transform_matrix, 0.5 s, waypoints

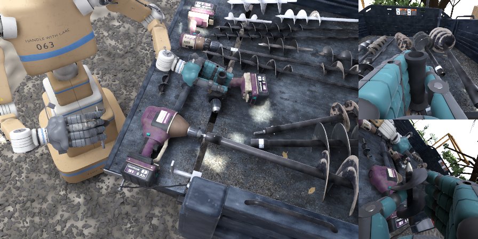R 552 13 299, 13 98 -15, 62 4 78, 38, tips 0 -38 180, 43 26 183, 14 26 183, -14 26 183, -43 26 183. L 522 582 187, 73 67 -14, 68 -73 5, 21, tips 0 24 194, 43 -23 197, 14 -23 197, -14 -23 197, -43 -23 197. Camera 1325 -66 1581, -44 25 -86, 45 89 2
right matrix: -0.773 0.621 0.131 0.552 0.197 0.039 0.980 0.013 0.604 0.782 -0.153 0.299; gripper: 0.038; thumb: 0.000 -0.038 0.180; index: 0.043 0.026 0.183; middle: 0.014 0.026 0.183; ring: -0.014 0.026 0.183; little: -0.043 0.026 0.183
left matrix: 0.069 0.682 0.728 0.522 0.138 -0.730 0.670 0.582 0.988 0.055 -0.144 0.187; gripper: 0.021; thumb: 0.000 0.024 0.194; index: 0.043 -0.023 0.197; middle: 0.014 -0.023 0.197; ring: -0.014 -0.023 0.197; little: -0.043 -0.023 0.197

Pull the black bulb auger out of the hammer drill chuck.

right matrix: -0.948 0.314 0.059 0.513 0.129 0.208 0.970 0.036 0.292 0.927 -0.237 0.298; gripper: 0.023; thumb: 0.000 -0.019 0.175; index: 0.043 0.016 0.181; middle: 0.014 0.018 0.181; ring: -0.014 0.018 0.181; little: -0.043 0.018 0.181
left matrix: 0.055 0.680 0.731 0.519 -0.008 -0.732 0.681 0.583 0.998 -0.043 -0.034 0.167; gripper: 0.007; thumb: 0.001 -0.069 0.137; index: 0.043 0.035 0.173; middle: 0.013 0.035 0.173; ring: -0.013 0.034 0.174; little: -0.042 0.034 0.174
